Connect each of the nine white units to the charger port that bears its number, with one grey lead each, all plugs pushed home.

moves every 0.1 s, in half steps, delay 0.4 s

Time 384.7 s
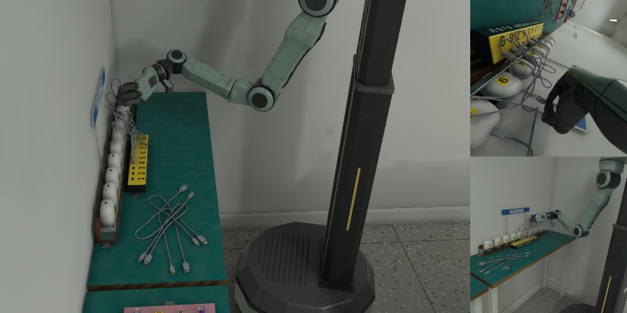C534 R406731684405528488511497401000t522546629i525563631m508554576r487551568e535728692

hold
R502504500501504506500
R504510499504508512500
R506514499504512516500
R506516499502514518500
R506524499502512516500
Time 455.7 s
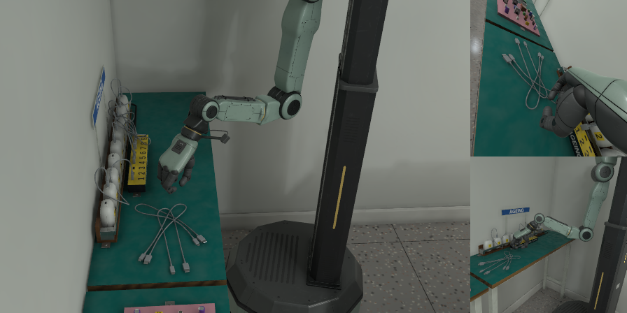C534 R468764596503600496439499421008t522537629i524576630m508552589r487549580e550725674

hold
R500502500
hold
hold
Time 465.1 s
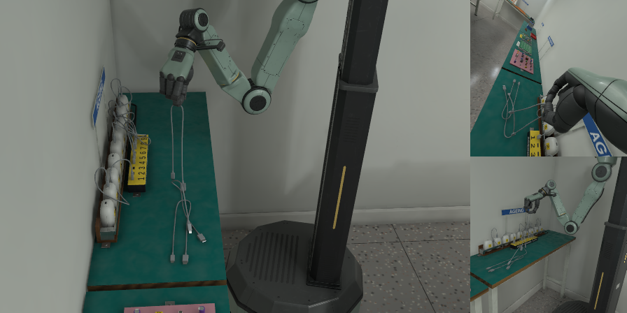C534 R465700620489598481471479407000t523548629i526563631m508554576r487552567e525719673

R498514514
R498522512502500500500
R500528512
R503538522502502502500
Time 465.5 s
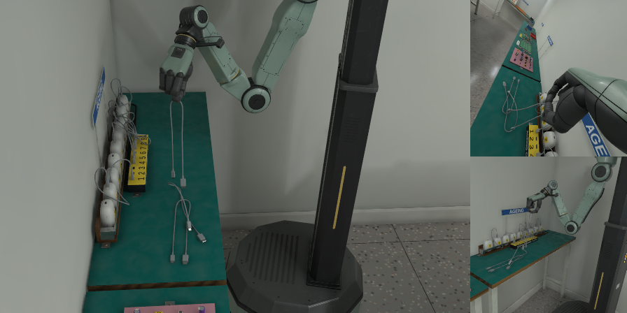C534 R464700625488597481471478407000t523548629i526563631m508554576r487552567e526719675

R508548541
R514554571504500501500
R517556593506500503500
R518560601508502503500
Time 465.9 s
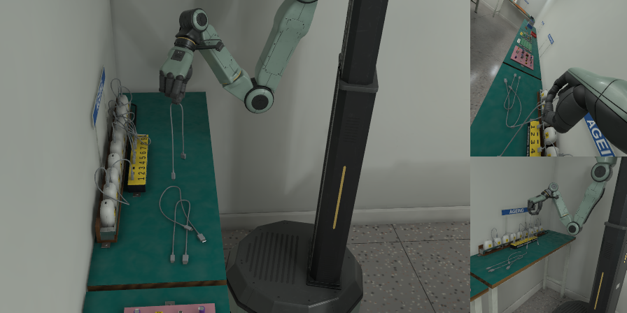C534 R464705628488598482471479407000t523548629i526563632m508554576r487552567e532721677

R519562598510502501500t500509495i500490494
R519566596512500498500t501511494i501489493
R517570595512498498500t502512493i503487492
R514576591512498498500t502513492i503486491
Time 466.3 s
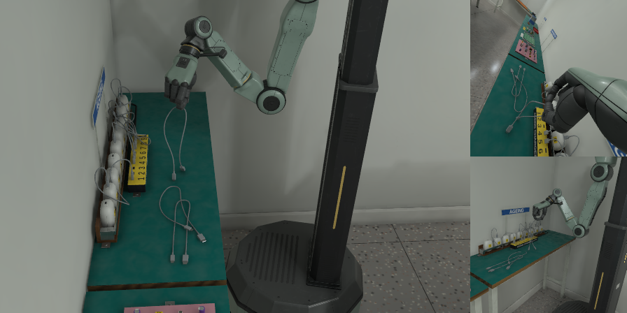C534 R467718645485598485471481406000t523548629i526563631m508554576r487552567e545724682

R516580587512498496500t502515491i503485490
R515584583511498494500
R513588579511496494500
R512592573509494493500
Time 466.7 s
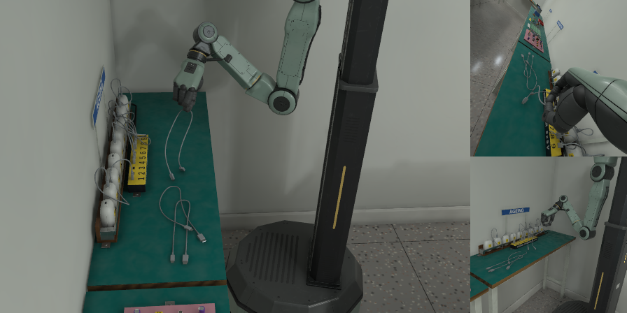C534 R471733667485599491471487405000t522548629i525562632m508554576r487552567e554725682

R509594569507494489500
R509588563505494489500
R507576554503494492500
R505558540503496494500
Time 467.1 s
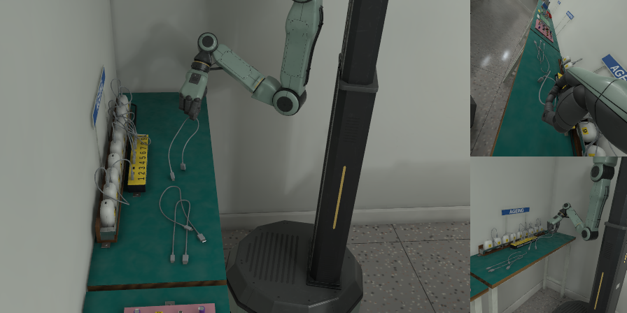C534 R475755687490599497474495404000t523548629i526562632m508554576r487552567e557725682

R503538526503498495500
R502516512t501510494i501491493m500500503r500499503
Rt500500497i500502497m500499507r500497508
R500500500t500493499i499510499m499499512r500499508
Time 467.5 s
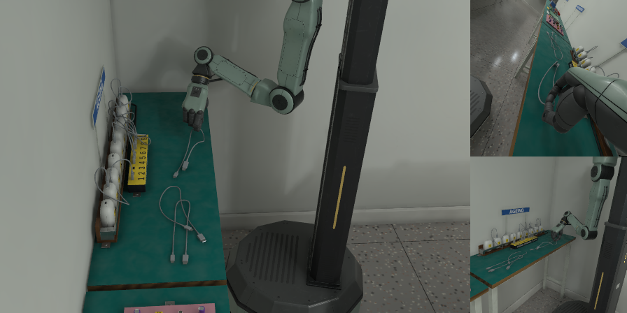C534 R477772699497600498478497403000t523548629i526562632m508554576r487552567e553725685

Rt500491500i499511500r500498508
Rm500500506r500499506
Rt500497501i500503500
hold
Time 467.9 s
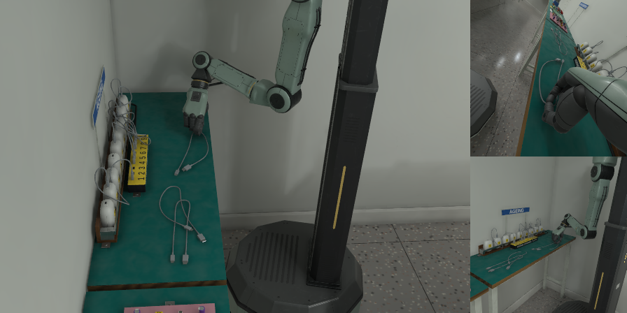C534 R477774700497600499478499402000t522546627i525566629m508552583r487550574e552725685

Rm500500501
R500492500
R500484500
R500474500
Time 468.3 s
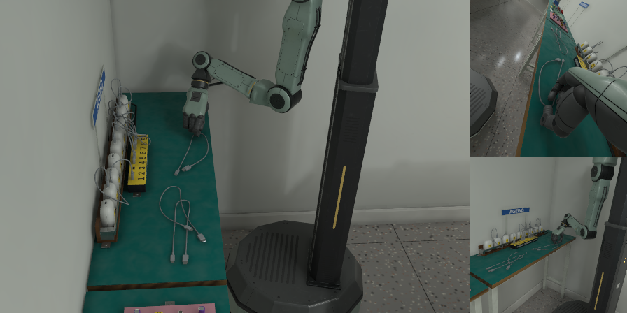C534 R477774700498600499478499403005t522539629i524574630m508552589r487548580e552725685

R500468500
R500478500
hold
hold
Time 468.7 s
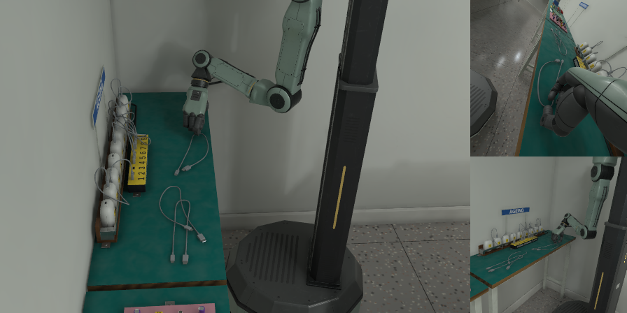C534 R477771700497600499478499403004t522539629i524574630m508552590r487549580e552725686

R481492493502504502500
R461484481502508502500
R441480453502510500500
R427478425501514496500
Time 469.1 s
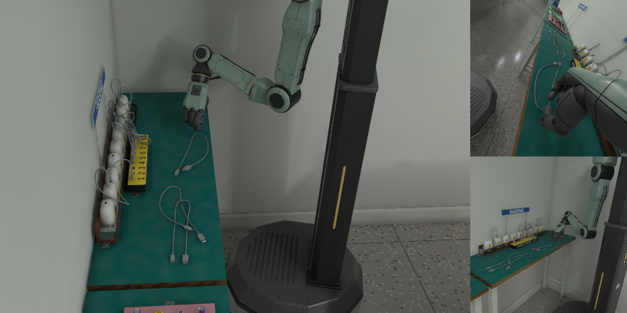C534 R477768700497600499478499403004t522539629i524574630m508552590r487549580e552725686

R429480407499514494500
R438484397497512492500
R449484392495512493500
R457484389495512493500
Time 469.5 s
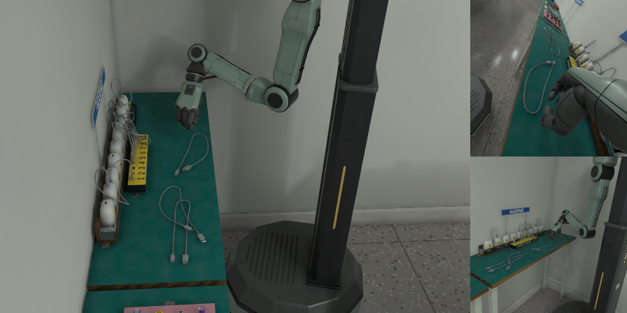C534 R467764693498600501472501404004t522539629i524574630m508552590r487549580e547724686

R467486387495510493500
R474486384493510493500
R482486383493510493500
R488488383493508493500
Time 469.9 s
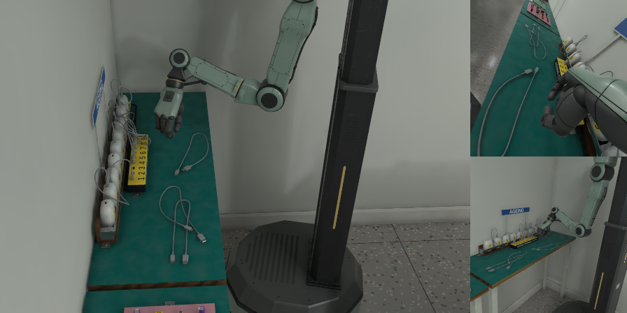C534 R453760667506600500462502408004t522539629i524574630m508552590r487549580e539723684

R494488382491508493500
R502488383491508493500
R510486382491506493500
R516488383493506491500
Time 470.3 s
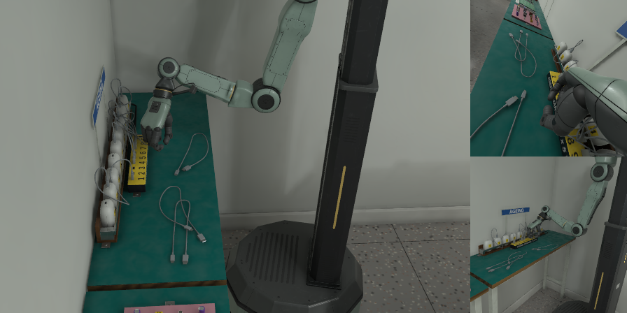C534 R449757640512599496456502410004t522539629i524574630m508552590r487549580e534722679

R523490386493506491500
R527490387491506491500
R535490388491506491500
R542492389493506491500
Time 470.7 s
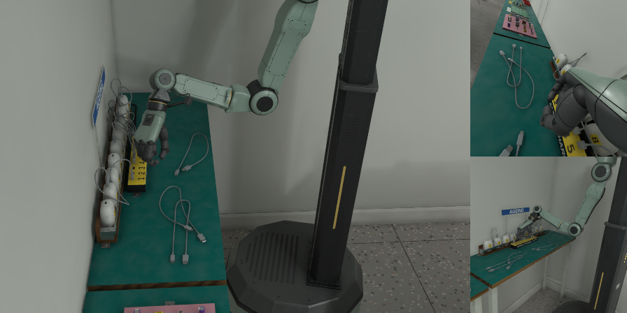C534 R450755617518598491452501412004t522539629i524574630m508552590r487549580e530721672

R546496393493506491500
R549500399493504491500
R542508424493502493500
R530512454495502495500
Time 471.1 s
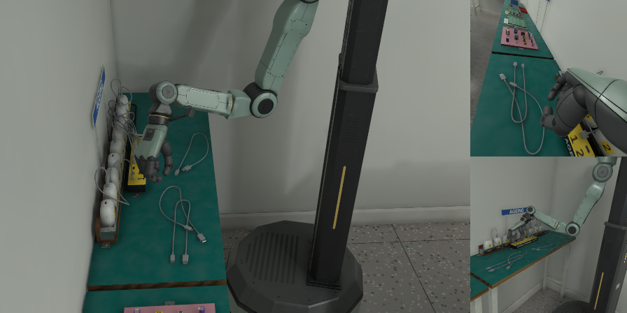C534 R459752588525596485448500415004t522539629i524574630m508552590r487549580e530719665

R517510479
hold
hold
hold
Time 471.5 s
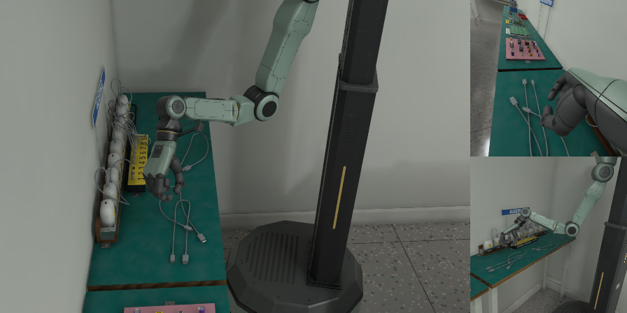C534 R467753572530594481446500416004t522539629i524574630m508552590r487549580e531719660

hold
R500510500e500510500
R500526500e500526500
R500538500e500538500
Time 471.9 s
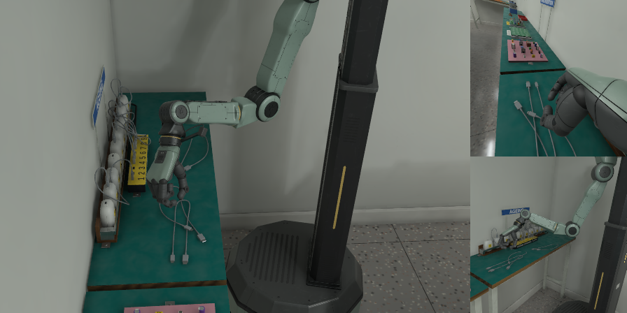C534 R469754570530593481446500416004t522539629i524574630m508552590r487549580e531719660

R500540500e500542500
R500534500e500538500
R500520500e500522500
hold
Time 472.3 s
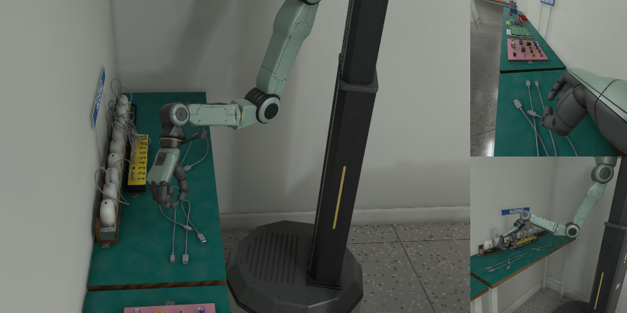C534 R469758570530593480446500416004t522539629i524574630m508552590r487549580e531724660

hold
R500500502
hold
hold
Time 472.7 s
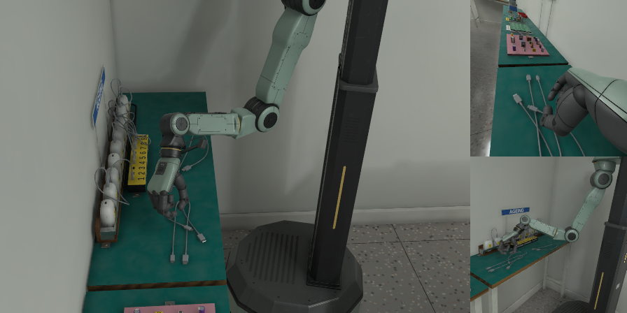C534 R469764570530593480446500416004t522539629i524574630m508552590r487549580e531729660

R500508500
R500522500
R500526500
R500518500
R500508500
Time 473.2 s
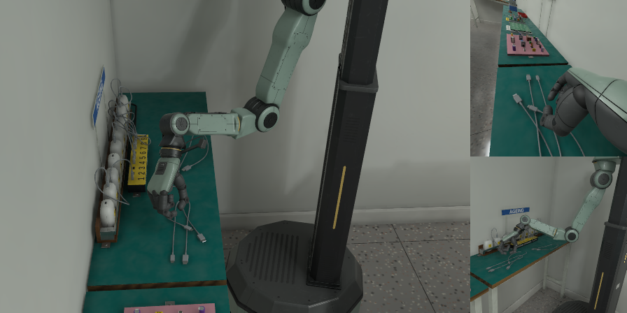C534 R469764570530593480446500416004t522539629i524574630m508552590r487549580e531729660

hold
R500502500
hold
hold
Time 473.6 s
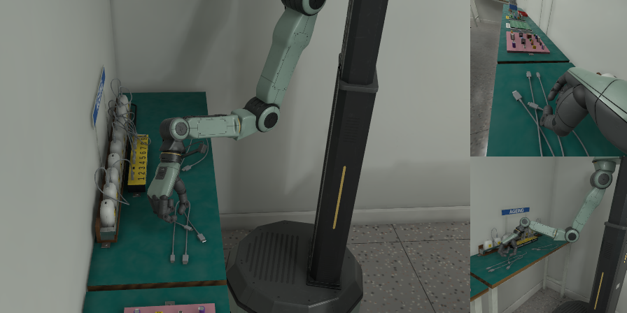C534 R469768570531593480446500416004t522539629i524574630m508552590r487549580e532729660

R502500500
R508508497
R512516496500502500500
R511524494
